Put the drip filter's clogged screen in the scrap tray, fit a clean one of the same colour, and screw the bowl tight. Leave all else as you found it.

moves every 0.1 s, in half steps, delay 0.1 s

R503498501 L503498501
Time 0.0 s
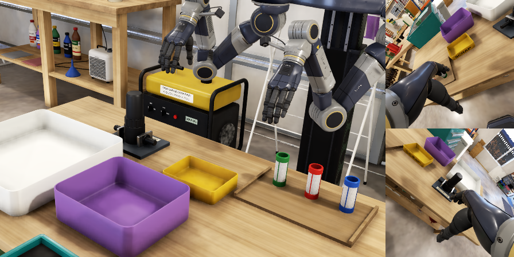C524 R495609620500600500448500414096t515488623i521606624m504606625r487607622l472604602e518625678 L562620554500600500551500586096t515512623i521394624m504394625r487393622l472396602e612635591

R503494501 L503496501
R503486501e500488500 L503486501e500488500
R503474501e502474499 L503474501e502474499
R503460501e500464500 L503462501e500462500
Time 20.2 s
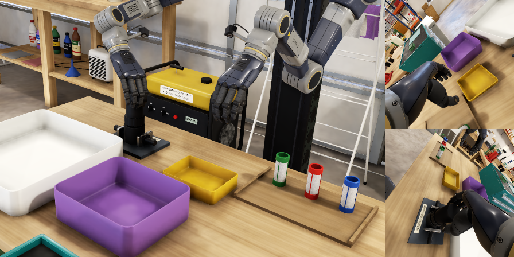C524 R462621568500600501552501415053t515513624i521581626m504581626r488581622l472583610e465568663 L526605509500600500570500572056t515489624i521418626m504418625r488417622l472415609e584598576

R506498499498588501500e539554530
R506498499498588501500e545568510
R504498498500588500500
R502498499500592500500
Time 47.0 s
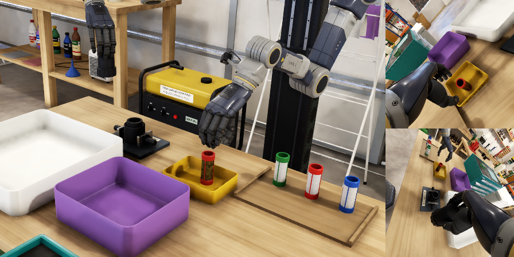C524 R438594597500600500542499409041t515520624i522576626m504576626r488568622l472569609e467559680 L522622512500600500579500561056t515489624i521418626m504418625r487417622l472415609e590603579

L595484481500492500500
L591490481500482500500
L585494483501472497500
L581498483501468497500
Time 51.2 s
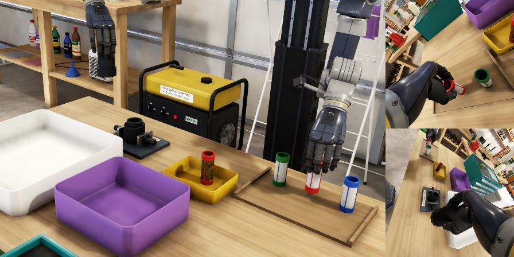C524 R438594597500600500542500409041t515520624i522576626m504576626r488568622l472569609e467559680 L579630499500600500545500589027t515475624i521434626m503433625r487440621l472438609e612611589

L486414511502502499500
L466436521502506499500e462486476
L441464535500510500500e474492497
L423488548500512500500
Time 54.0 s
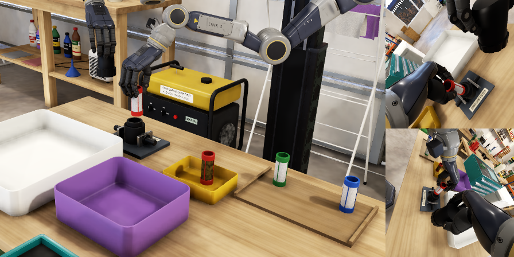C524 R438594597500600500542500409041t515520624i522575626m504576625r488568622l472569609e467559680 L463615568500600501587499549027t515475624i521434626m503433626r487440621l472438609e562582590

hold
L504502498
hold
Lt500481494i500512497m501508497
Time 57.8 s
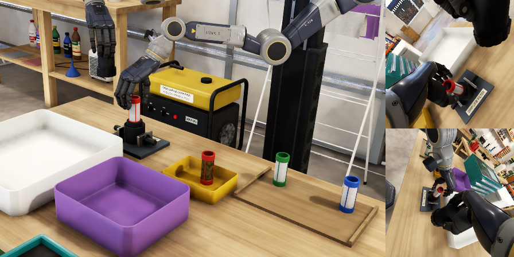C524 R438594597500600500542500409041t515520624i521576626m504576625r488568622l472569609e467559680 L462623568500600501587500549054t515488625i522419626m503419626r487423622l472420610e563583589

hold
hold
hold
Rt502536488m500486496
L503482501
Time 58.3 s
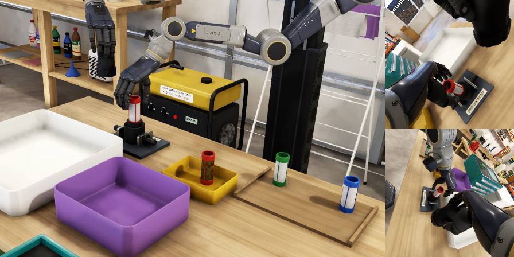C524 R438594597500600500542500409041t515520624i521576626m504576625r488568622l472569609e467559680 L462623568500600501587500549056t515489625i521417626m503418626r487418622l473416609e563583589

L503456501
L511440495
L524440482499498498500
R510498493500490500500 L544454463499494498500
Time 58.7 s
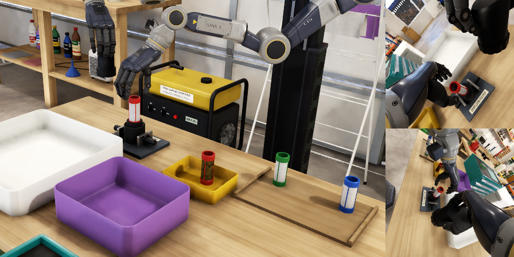C524 R438594597500600500542499409041t515520624i521576626m503576625r488568622l472569609e467559680 L463613567500600500587500550056t515489625i521417626m503418626r487417622l473416609e562582589

R520498482500470500500 L563474445500492500500e525528492
R531496467501450502500 L573490434500492500500
R537496458501438502500 L577494430500492500500
R540498454500430500500e471478416 L576496432500490500500
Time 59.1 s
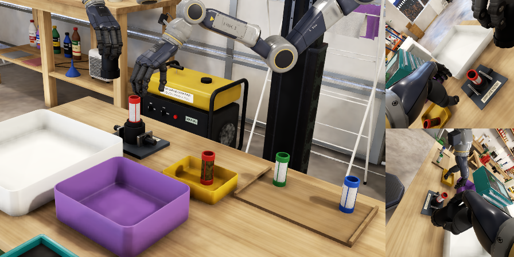C524 R443594592500600500566500425041t515520624i521576626m503576625r488568622l472569609e464558674 L476608554500600500584500555056t515489625i521417626m503418626r487417622l473416609e567588587

R544498452500426500500e475476408 L576494432499490498500
R544498452500426500500e483476404 L576492432499490498500
R545498451500428500500 L574492433500490500500
R545500451500432500500 L575494435500492500500
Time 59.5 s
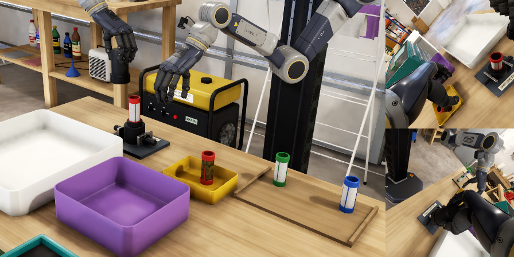C524 R451594581500600500596500471041t515520624i521576626m503576625r488568622l472569609e459553655 L493607539500600500579500561056t515489625i521417626m503418626r487417621l473416609e575594583

R545504451500436500500e502470403 L576494432500492500500
R541510456501454502500e506470424 L576494432502490499500
R534514464501480502500e508490452 L574492433499490498500
R523514478 L573494436499492498500
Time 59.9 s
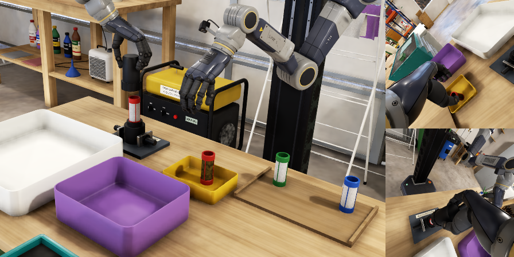C524 R460596570500600500599500511041t515520624i521576626m503576625r488568622l472569609e459548636 L509606524500600500575500566056t515489625i521417626m503418626r487417622l473416609e581597580

L569492440500492500500
L561492446500492500500
R503498501 L549496459500494500500
L532498474500496500500
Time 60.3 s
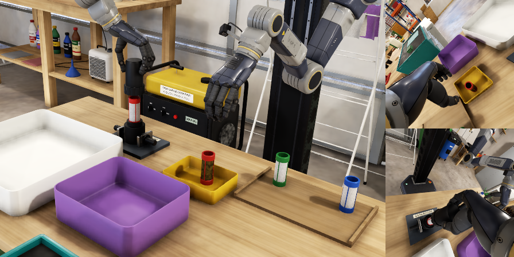C524 R462597569500600500599500511041t515520624i521576626m503576625r488568622l472569609e460548633 L523605511500600500571500571056t515489625i521417626m503418626r487417622l473416609e584599575

hold
L504498500
hold
hold
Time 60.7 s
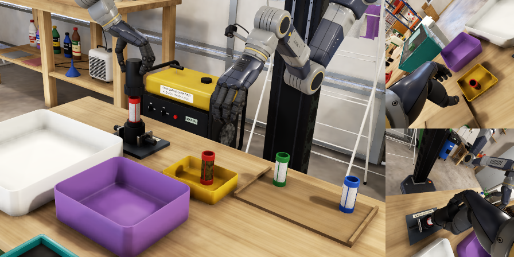C524 R462597568500600500599500511041t515520624i521576626m503576625r488568622l472569609e460549633 L525605509500600500570500572056t515489625i521417626m503418626r487417622l473416609e585599574

hold
Rt501536488
L503500501
hold
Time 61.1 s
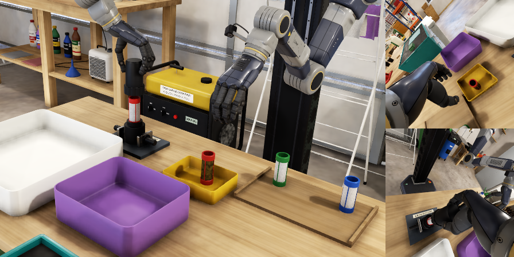C524 R462597568500600500599500511041t514520624i521576626m503576625r488568622l472569609e460549633 L525605509500600500570500571056t515489625i521417626m503418626r487417622l473416609e585599574

L503500501
hold
hold
R504522500
R505548502
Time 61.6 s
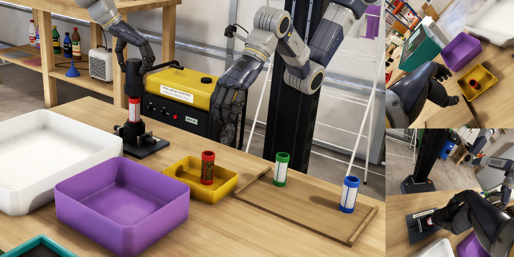C524 R462598568500600500599500511041t513520624i521576626m503576625r488568622l472569609e460549633 L525605509500600500570500571056t515489625i521417626m503418626r487417622l473416609e585599574

R504564503
R503566501t504535488e508524494
R503558501
R503542501
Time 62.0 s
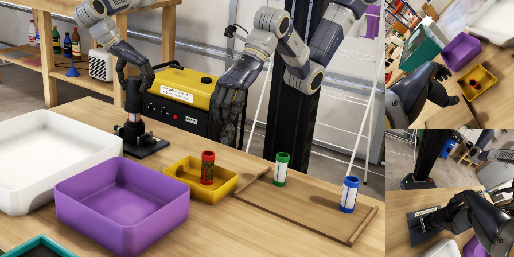C524 R462612568500600501599500511041t513520624i521576626m503576625r488568622l472569609e461554632 L525605509500600500570500571056t515489625i521417626m503418626r487417621l473416609e585599574

R503520501
hold
R503498501
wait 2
R505500502
R505504502
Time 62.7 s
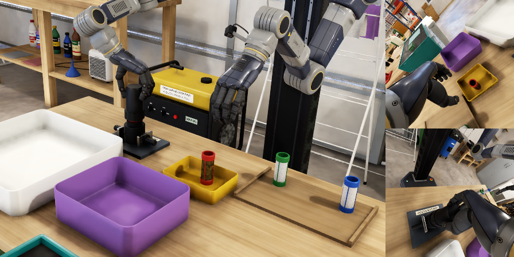C524 R462617568500600500599500511041t513520624i521576626m503576625r488568622l472569609e462557632 L525605509500600500570500571056t515489625i521417626m503418626r487417621l473416609e585599574

R503508501
R503510501
R504510503
R504508503
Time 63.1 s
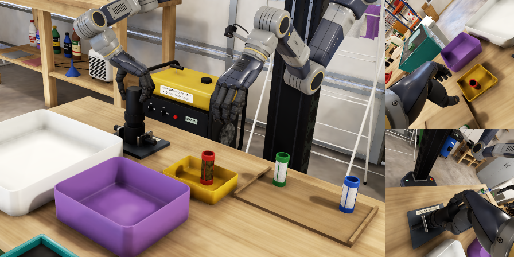C524 R462619568500600500599500511041t513520624i521576626m503576625r488568622l472569609e462558631 L525605509500600500570500571056t515489625i521417626m503418626r487417621l473416609e585599574

R503504501t505536488
R504504503
hold
hold
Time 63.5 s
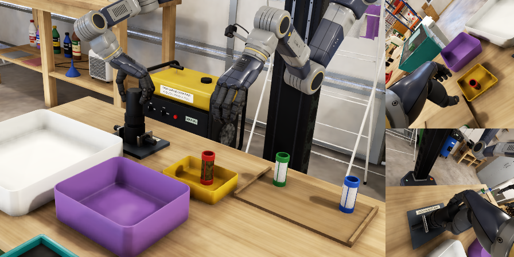C524 R462620568500600500599500511041t514520624i521575626m503576625r488568622l472569609e462559631 L525605509500600500570500571056t515489625i521417626m503418626r487417622l473416609e585599574

hold
R504504503500500500500
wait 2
R505504502500522500500
R505504502500548500500
R505504502500572500500e495522573
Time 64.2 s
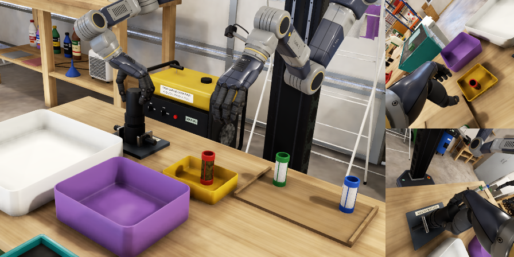C524 R462620568500600500600500500041t514520624i521575626m503576625r488568622l472569609e462559633 L525605509500600500570500571056t515489625i521417626m503418626r487417622l473416609e585599574

R505504502500592500500
R505504502500602500500e509532602
R505504502500604500500
R504504500500602500500e521524590
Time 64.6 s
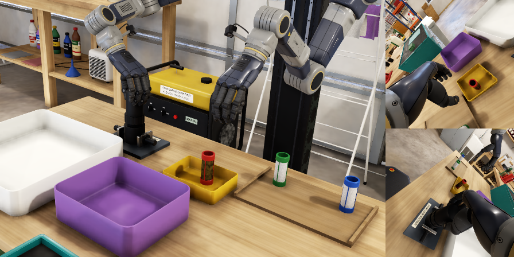C524 R463620568499600500577500437041t514520624i521575626m503576625r488568622l472569609e462565652 L525605509500600500570500571056t515489625i521417626m503418626r487417621l473416609e585599574

R504504500500602500500
R504504500499596498500
R504504500499590498500e539552535
R504504500500590500500e546572513
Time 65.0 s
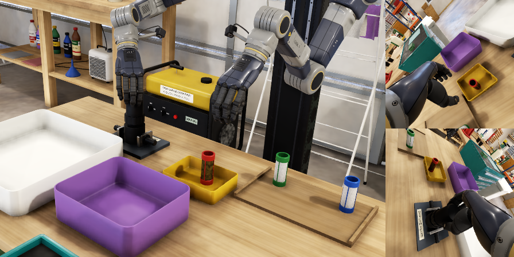C524 R463620568500600500515500401041t514520624i521576626m503576625r488568622l472569609e467569669 L525605509500600500570500571056t515489625i521417626m503418626r487417622l473416609e585599574

R504502498501592502500
R504502498501592502500
R502502499500596500500
R502502499500602500500
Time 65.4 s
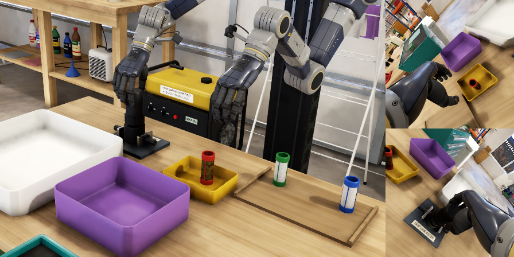C524 R463620568500600500449500414041t514520624i521576626m503576625r488568622l472569609e475582669 L525605509500600500570500571056t515489625i521417626m503418626r487417622l473416609e585599574

R502502499500604500500
R500502500501604502500e506518406
R500500500501604502500e496498400
R500500500501594502500
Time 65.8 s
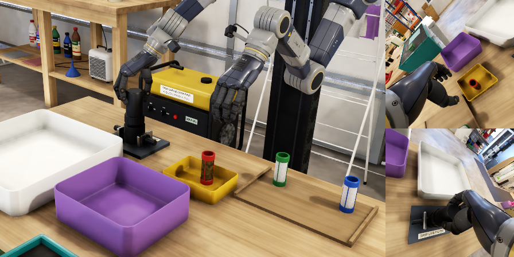C524 R463620567500600500403500475041t514520624i521575626m503576625r488568622l472569609e479590652 L525605509500600500570500572056t515489625i521417626m503418626r487417621l473416609e585599574

R501500502500574500500
R501500502500550500500
R501500502503524501500
hold
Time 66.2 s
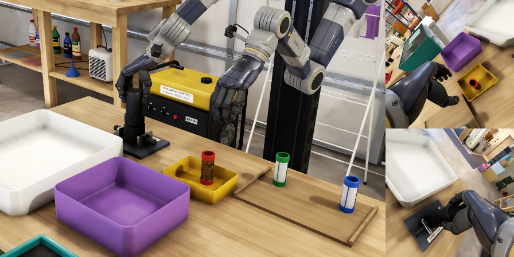C524 R463620567500600500403500522041t514520624i521575626m503576625r488568622l472569609e481590637 L525605509500600500570500571056t515489625i521417626m503418626r487417622l473416609e585599574

R501500502500500500500
hold
hold
R501500502500498500500t502521495i499487497m501492498
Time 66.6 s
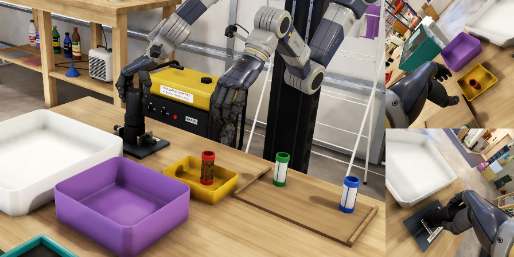C524 R463620567500600500403500523041t514520624i521575626m503576625r488568622l472569609e481590636 L525605509500600500570500571056t515489625i521417626m503418626r487417622l473416609e585599574

R501500502500494500500t500502500i500499500m500499500
R503500501500480500500t500499500i500501500m500501500r500502500l500502500e491496518
R503500501500462500500t499498500i500503500m500503500r500503500l500503500
R504500503500432500500t499497500i500503500m500504500r500505500l500505500
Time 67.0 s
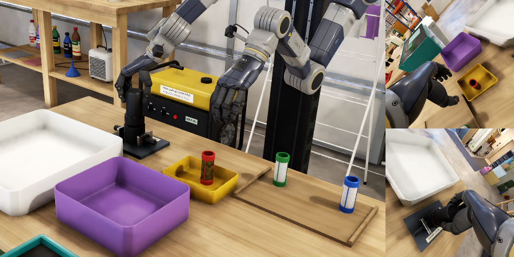C524 R462620567500600500401500512045t515517625i521577626m503577626r488569622l472570609e480590638 L525605509500600500570500571056t515489625i521417626m503418626r487417622l473416609e585599574

R504498503500406500500t499492499i500506500m500507500r500510500l500510500e488494595
R504496505498394501500t500494500i500503500m500503500r500511500l500511500
R504496505498392501500t501497500i500501500m501500500e486472600
R504498503499392498500t501501500i500499500r500503500
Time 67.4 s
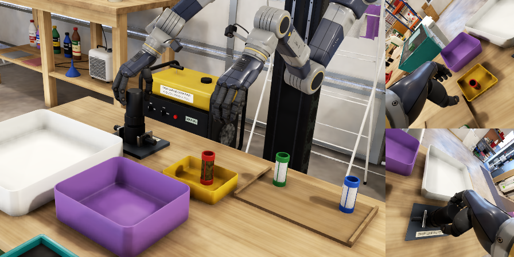C524 R463620568500600501423500436057t515510624i521582626m503582626r488581622l472583610e477587661 L525605509500600500570500571056t515489625i521417626m503418626r487417622l473416609e585599574

R504498503499394498500t500502500 L502500499
R502498504497402499500t500502500e471440545
R499496503497410499500
R499496503497414499500
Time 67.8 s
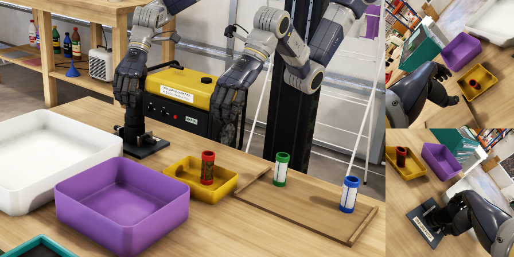C524 R463620568500600501479501402054t515512624i521581626m504581626r488582622l472583610e472578671 L525605509500600500570500571056t515489625i521417626m503418626r487417621l473416609e585599574

R501496502497414499500
R500496500500412500500
R502496499500404500500
R502496499499396498500
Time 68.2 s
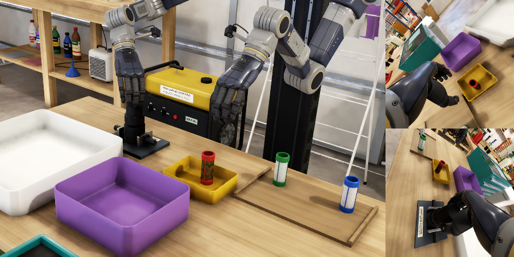C524 R463620569500600501544501410053t515513624i521581626m504581626r488582622l472583610e467570667 L525605509500600500570500571056t515489625i521417626m503418626r487417621l473416609e585599574

R500496500497392499500e476472399
R500496500498392501500
R502496499500392500500e492460382
R502498499500390500500
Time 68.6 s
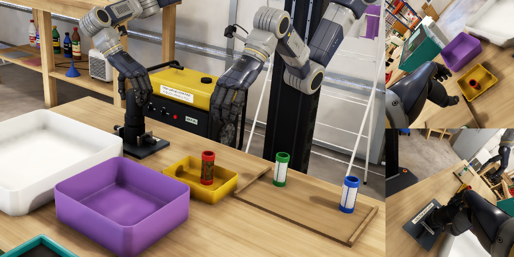C524 R462620568500600499596500471053t515513624i521581626m504581626r488582622l472583610e462565647 L525605509500600500570500572056t515489625i521417626m503418626r487417621l473416609e585599574

R502498499501390502500e515460384
R503498501502394504500
R501498502501412502500
R501498502501436502500e517478447
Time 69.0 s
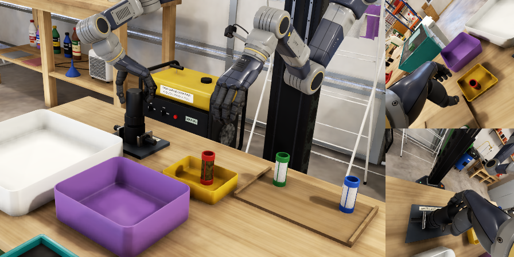C524 R462620568501600499587499548053t515513624i521581626m504581626r488582622l472583610e465557624 L525605509500600500570500572056t515489625i521417626m503418626r487417621l473416609e585599574

R501498502501466502500
R501498502
R501500502501498502500
hold
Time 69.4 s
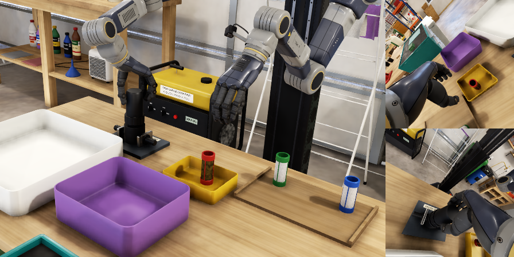C524 R462620568501600500575499566053t515513624i521581626m504581626r488582622l472583610e467554617 L525605509500600500570500571056t515489625i521417626m503418626r487417622l473416609e585599574

Rt500503500i500497500m500496500r500497500l500498500
R504498503500502500500t500512500i500488500m500488500r500488500l500490500
R504498503500504500500t500508499i500496499m500498499r500494500l500494500
R503498501500508500500t501518496i500492498m500497498r500497499l500496500
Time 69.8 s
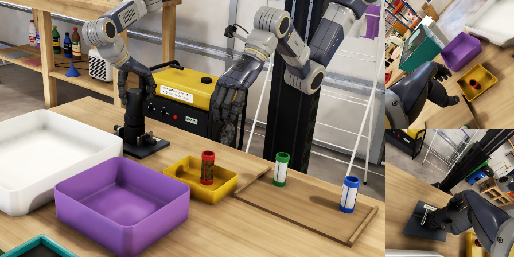C524 R462620568501600500575499566044t515517625i521577626m504576626r487574622l472577610e467554617 L525605509500600500570500571056t515489625i521417626m503418626r487417622l473416609e585599574

R503498501500514500500t503531491i499486496m500494497
R504498503500532500500t504534490i499482497m500490498
R504496503500550500500t504534490i499479496m500488498r500499500
R506496504498574501500t504534489i499478495m501487497r500497500l500497500
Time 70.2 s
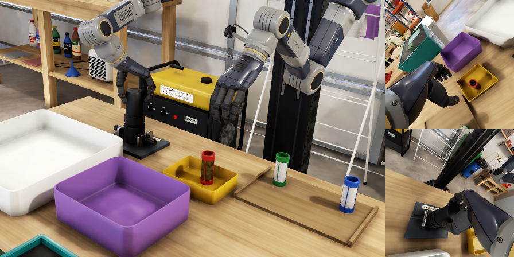C524 R462620568501600500589499546041t514521624i521577625m504577625r487574621l472576610e465556622 L525605509500600500570500571056t515489625i521417626m503418626r487417622l473416609e585599574

R506498504499594503500m501487497e480526583
R505498502500604500500
R505498502500606500500e493536601
R505498502500604500500
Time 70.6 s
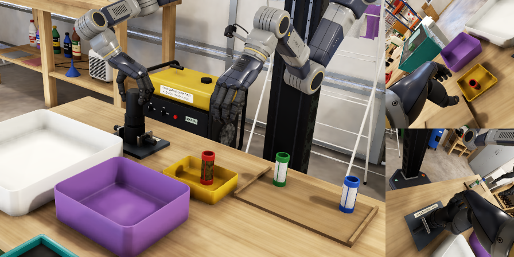C524 R462620568500600500598500482041t514520624i521577625m504577625r487571621l472573610e462562637 L525605509500600500570500571056t515489625i521417626m503418626r487417622l473416609e585599574

R505498502500604500500e512532603
R504498500500606500500
R504498500500606500500e524522586
R504498500498600501500
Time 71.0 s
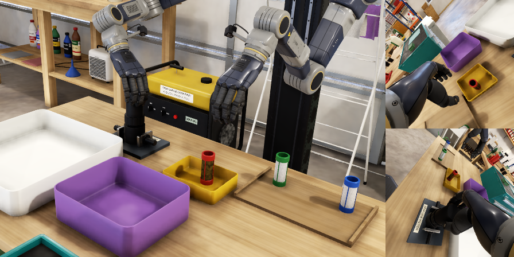C524 R462620568500600501556501417041t514520624i521577625m504577625r487571621l472573610e465569660 L525605509500600500570500571056t515489625i521417626m503418626r487417622l473416609e585599574

R504500500500594500500e541550543
R502500499500592500500e550572516
R502500499500592500500
R502498499500594500500
